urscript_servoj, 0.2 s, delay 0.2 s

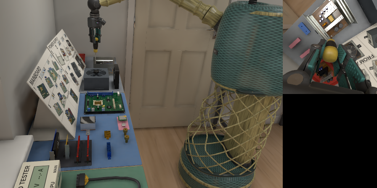R joints 118 29 44 68 -54 -74 -106, 934 -292 214, -1 -1 -100, 77 63 -1, 29. Torso joints 581. Base. Camera 807 1333 638, -12 -88 -45, -99 10 7
servoj([2.0582, 0.4994, 0.7642, 1.1822, -0.9441, -1.2850, -1.8461])
rq_move(190)
set_torso([0.581])
set_base([0.000, 0.000, 0.0000])

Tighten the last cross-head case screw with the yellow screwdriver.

servoj([2.0329, 0.5004, 0.7780, 1.1765, -0.9587, -1.2763, -1.8497])
rq_move(252)
